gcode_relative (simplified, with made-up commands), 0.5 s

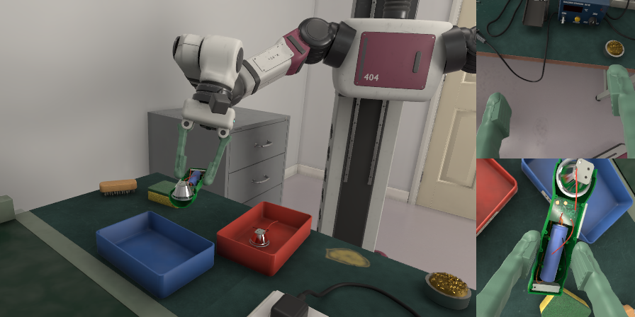R 542 -405 770, 35 -13 -93, 8 -98 17, 32. L 532 227 875, 64 -32 -69, -21 -95 25, 100. Camera 1059 -255 966, -95 -14 -30, -16 99 5

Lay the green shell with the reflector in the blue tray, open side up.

T1 G91 G1 X42.3 Y-23.3 Z14.0 A-3.0 B-0.6 C19.4 S23.0
